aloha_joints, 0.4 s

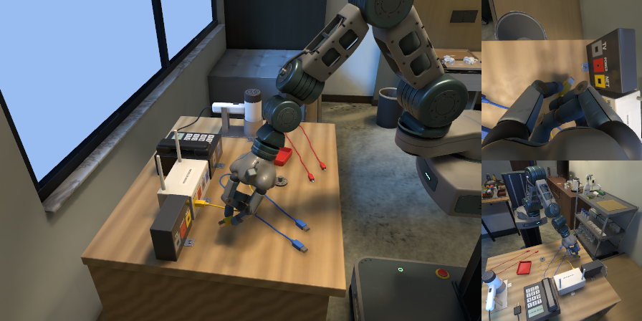R joints -24 7 29 118 -12 6 72, 636 269 65, 38 32 -87, 64 -77 -1, 9, tips 0 -9 159, -16 0 127, 0 19 159, 23 0 96. Torso joints 565. Camera 493 912 638, 16 -83 -54, -99 -17 -3
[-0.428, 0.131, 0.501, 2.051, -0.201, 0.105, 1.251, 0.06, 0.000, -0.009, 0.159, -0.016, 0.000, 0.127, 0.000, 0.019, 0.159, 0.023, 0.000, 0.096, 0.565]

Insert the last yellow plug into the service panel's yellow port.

[-0.556, 0.171, 0.518, 2.013, -0.004, 0.092, 1.575, 0.00, 0.000, 0.004, 0.153, -0.019, 0.000, 0.123, 0.000, 0.002, 0.151, 0.024, 0.000, 0.098, 0.565]
